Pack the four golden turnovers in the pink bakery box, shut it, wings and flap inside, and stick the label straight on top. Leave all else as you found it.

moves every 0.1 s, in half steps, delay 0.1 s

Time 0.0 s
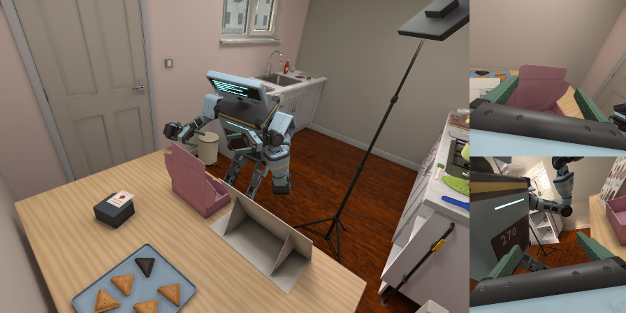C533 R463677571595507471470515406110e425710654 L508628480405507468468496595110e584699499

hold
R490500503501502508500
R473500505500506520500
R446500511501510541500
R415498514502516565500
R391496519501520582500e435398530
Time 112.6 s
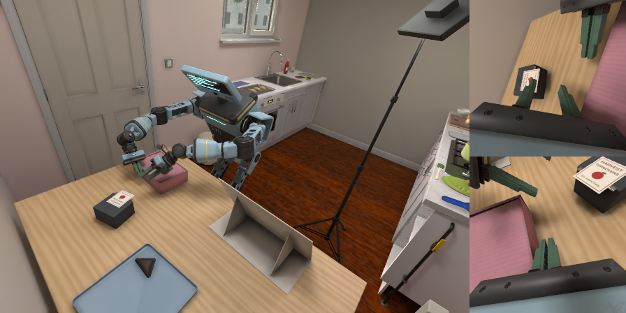C533 R394697496546571446424500435003e394655598 L407681474424557469532574559044e525639494

L494498459491498508500
hold
L500498500499498502500
hold
L500502500
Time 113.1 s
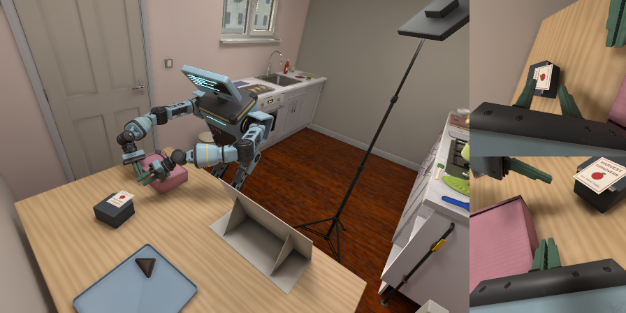C533 R394697496546570446424500435003e394655598 L405680464421548463524581553044e525643493

L495504496
L475518483
L455532470499498502500
L449536468e436522523
L454530471e443516527
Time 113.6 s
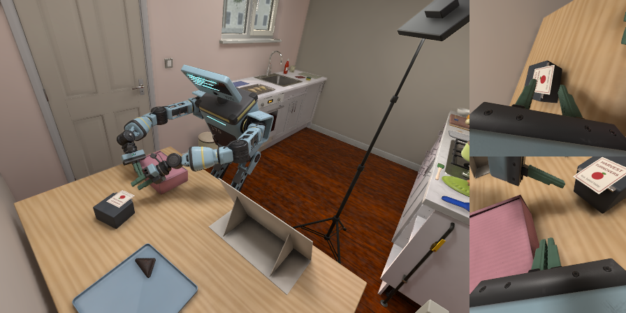C533 R394697496546570446424500435003e393655598 L399685460421548462523581553044e519646495

L463520479499500502500e450510524
L474518487e462512519
L485506493
hold
hold
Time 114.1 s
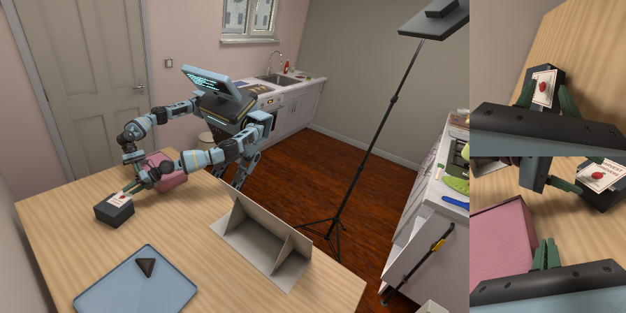C533 R393697496546570446424500435003e394655598 L392690456420547462523582553044e507649501

L500500500500500500460
L500500500500500500460
L500500500500500500460
L500500500500500500471
hold
hold
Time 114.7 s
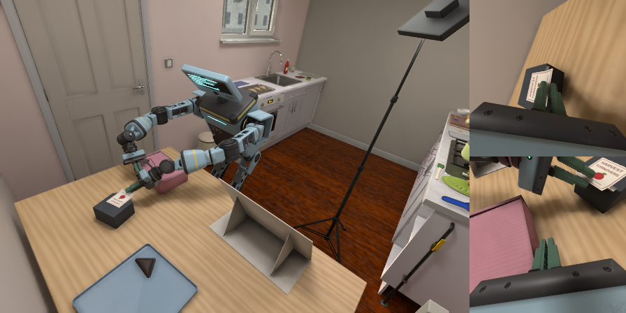C533 R394697496546570446424500435003e394655598 L392690457420547462523582553008e507649501

L501512496
L501506496
L501496496
L499484494
L498468496
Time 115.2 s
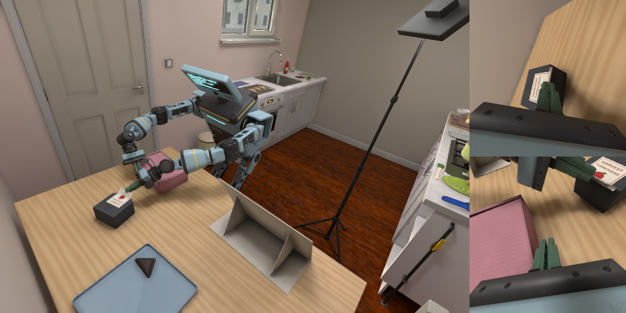C533 R394697496546570446424500435003e394655598 L392688456420547462523582553000e507649501

L500448497
L499440502
L502442501
L502454501
L501474498
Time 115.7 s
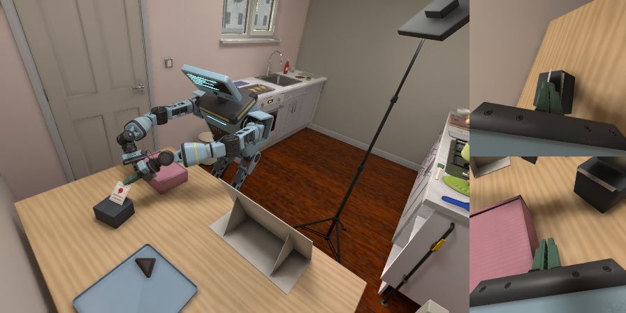C533 R394697496546570446424500435003e394655598 L392675456420547462523582553000e508642501

hold
L500500500
hold
L502500504
L515500522497502500500
